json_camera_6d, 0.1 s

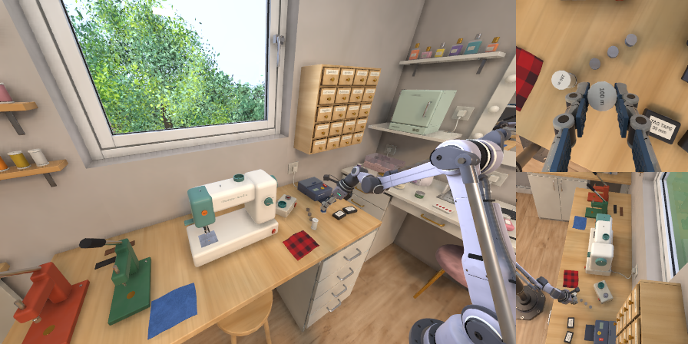R 341 167 870, -35 69 63, 59 -36 72, 28. Camera 657, 0 -89 -45
{"arm": {"position": [0.341, 0.167, 0.870], "rotation": [-0.729, -0.626, 0.278, 0.587, -0.363, 0.723], "gripper": 0.028}}

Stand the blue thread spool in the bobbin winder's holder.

{"arm": {"position": [0.296, 0.143, 0.871], "rotation": [-0.680, -0.654, 0.333, 0.656, -0.338, 0.675], "gripper": 0.020}}
